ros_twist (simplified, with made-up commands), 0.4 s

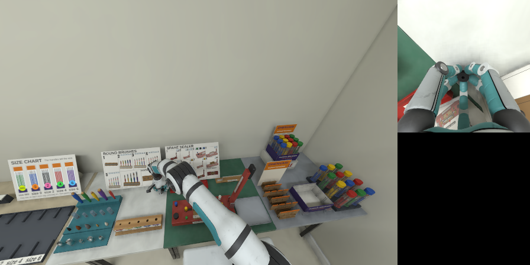R 605 388 15, -4 -5 -100, 100 0 -4, 23, tips 0 -19 147, 16 -6 146, 10 15 146, -12 16 147, -19 -6 147. Base. Camera 29 179 956, 80 -9 -60, -11 -99 0

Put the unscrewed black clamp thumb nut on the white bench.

twist: {linear: {x: 0.000, y: 0.000, z: 0.002}, angular: {x: 0.00, y: 0.00, z: 0.00}}
gripper: {position: 0.031}
thumb: {thumb_x: 0.000, thumb_y: -0.004, thumb_z: -0.001}
index: {index_x: 0.008, index_y: -0.002, index_z: 0.000}
middle: {middle_x: 0.006, middle_y: 0.005, middle_z: 0.000}
ring: {ring_x: -0.005, ring_y: 0.006, ring_z: -0.001}
little: {little_x: -0.003, little_y: -0.001, little_z: 0.000}
cmd_vel: {linear: {x: 0.000, y: 0.000}, angular: {z: 0.000}}
